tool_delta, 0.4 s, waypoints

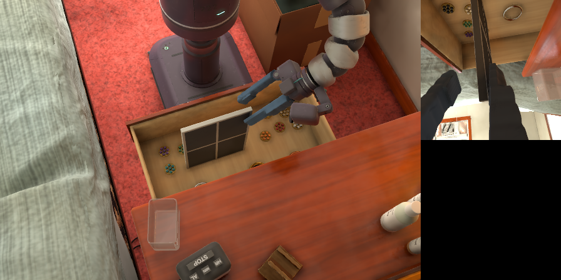R 111 1101 521, -71 66 -24, 32 1 -95, 50. Camera 1364, 0 92 38, 100 0 0

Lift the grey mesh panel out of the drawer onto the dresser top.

R520493525499501500500
